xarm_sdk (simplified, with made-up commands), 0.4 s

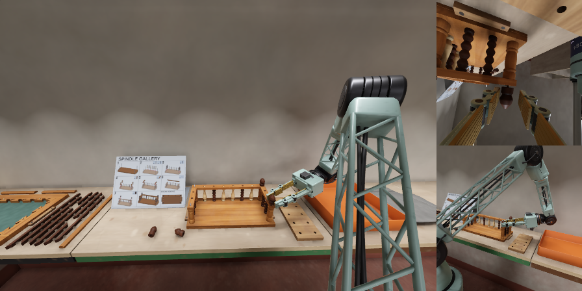R 498 -280 1002, 0 97 -23, -100 1 2, 46. Base. Head -21 20. Camera 67 176 1482, 88 -34 -34, -36 -93 0
arm.set_servo_cartesian([498.0, -280.4, 1001.8, 175.7, 76.5, -94.6])
arm.set_gripper_position(221)
base.move(0.0, 0.0, 0.0)
head.move(-21.0, 20.0)

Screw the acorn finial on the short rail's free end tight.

arm.set_servo_cartesian([498.1, -277.9, 1005.1, 178.1, 63.7, -80.4])
